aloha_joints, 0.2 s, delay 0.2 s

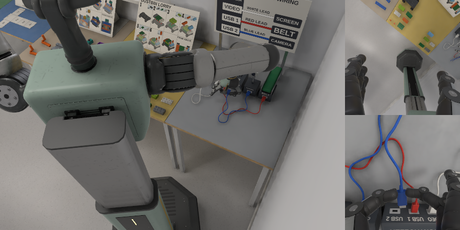R joints 48 65 -84 78 -52 -8 32, 444 -485 768, 4 3 -100, 40 91 5, 11, tips 0 -17 128, 23 82 144, 0 12 130, -23 85 143. L joints 151 15 -135 82 -84 60 -135, 531 184 1387, 0 0 -100, 0 -100 0, 126, tips 0 76 145, 23 -74 147, 0 -74 147, -23 -74 147. Torso joints 845. Base. Camera -489 -248 1938, 58 4 -81, -6 -99 -10
[2.640, 0.266, -2.353, 1.426, -1.467, 1.039, -2.357, 1.00, 0.000, 0.076, 0.145, 0.023, -0.074, 0.147, 0.000, -0.074, 0.147, -0.023, -0.074, 0.147, 0.838, 1.131, -1.461, 1.359, -0.905, -0.147, 0.566, 0.09, 0.000, -0.017, 0.128, 0.023, 0.082, 0.144, 0.000, 0.012, 0.130, -0.023, 0.085, 0.143, 0.845, 0.000, 0.000, 0.000]

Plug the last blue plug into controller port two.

[2.642, 0.269, -2.351, 1.431, -1.467, 1.037, -2.355, 1.00, 0.000, 0.076, 0.145, 0.023, -0.074, 0.147, 0.000, -0.074, 0.147, -0.023, -0.074, 0.147, 0.837, 1.011, -1.495, 1.089, -0.848, -0.054, 0.564, 0.00, 0.000, -0.002, 0.120, 0.023, 0.080, 0.145, 0.000, -0.011, 0.114, -0.023, 0.090, 0.139, 0.845, 0.000, 0.000, 0.000]
